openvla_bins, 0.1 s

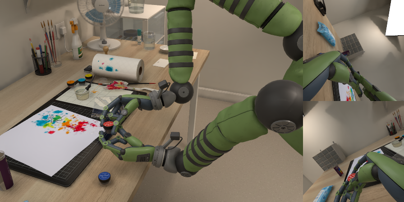R -123 78 913, -58 71 -39, -80 -41 44, 16, tips 14 21 148, 16 68 145, 6 37 68. L -122 87 923, -69 -54 48, 71 -36 60, 32, tips 15 -8 146, 15 -74 143, 6 -35 78. Camera 646, 1 -87 -50

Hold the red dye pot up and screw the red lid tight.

128 128 128 128 128 128 3 128 128 128 128 128 128 128 128 128 128 128 128 128 128 128 67 128 128 128 128 128 128 128 128 128
